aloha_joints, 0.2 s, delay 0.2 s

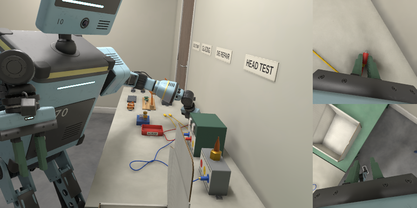R joints 142 76 -97 132 -85 95 -113, 397 -339 1070, 25 -5 -97, -19 -98 0, 28. L joints -16 73 30 74 52 -62 68, 293 828 815, 7 49 -87, 99 -13 0, 13. Torso joints 425. Base. Camera 848 -629 1367, -48 83 -28, 85 51 8
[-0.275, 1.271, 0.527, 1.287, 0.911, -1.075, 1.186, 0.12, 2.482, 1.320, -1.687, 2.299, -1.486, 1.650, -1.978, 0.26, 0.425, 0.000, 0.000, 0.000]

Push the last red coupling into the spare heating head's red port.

[-0.338, 1.238, 0.732, 1.365, 0.886, -1.209, 1.117, 0.00, 2.482, 1.321, -1.687, 2.299, -1.486, 1.650, -1.979, 0.26, 0.425, 0.000, 0.000, 0.000]
